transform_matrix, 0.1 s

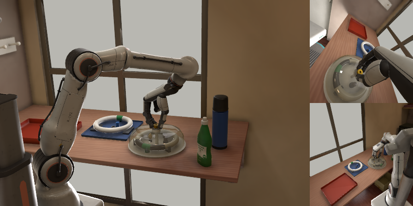R 516 -167 871, 0 1 -100, 16 99 1, 15, tips 21 48 176, 34 84 178, 8 85 177, -14 61 79, -31 60 72. Base. Camera -749 -806 1433, 85 43 -31, 44 -90 -3
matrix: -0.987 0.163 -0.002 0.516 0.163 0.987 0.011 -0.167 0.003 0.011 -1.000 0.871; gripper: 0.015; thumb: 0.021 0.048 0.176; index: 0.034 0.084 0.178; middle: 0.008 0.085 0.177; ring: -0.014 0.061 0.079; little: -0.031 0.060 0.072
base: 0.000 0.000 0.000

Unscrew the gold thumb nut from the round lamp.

matrix: -0.985 0.170 -0.006 0.516 0.170 0.985 0.013 -0.167 0.008 0.012 -1.000 0.871; index: 0.034 0.085 0.178; middle: 0.008 0.086 0.177; ring: -0.014 0.062 0.079; little: -0.031 0.060 0.073
